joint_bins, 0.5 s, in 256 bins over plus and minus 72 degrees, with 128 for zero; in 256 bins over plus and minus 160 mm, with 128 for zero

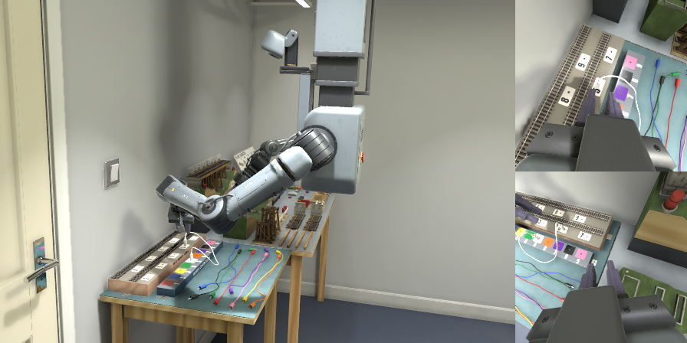R joints 27 84 -46 122 -36 -13 84, 472 -329 195, 55 33 -76, 51 -86 0, 22. L joints 48 13 -48 72 -67 -23 39, 565 -51 130, 15 -60 -79, -98 -21 -2, 22. Torso joints 640. Base. Camera -160 1652 735, 24 -95 -20, -97 -25 3

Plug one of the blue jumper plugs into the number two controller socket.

128 128 128 128 128 128 128 61 131 134 114 145 137 138 69 61 128 128 128 128
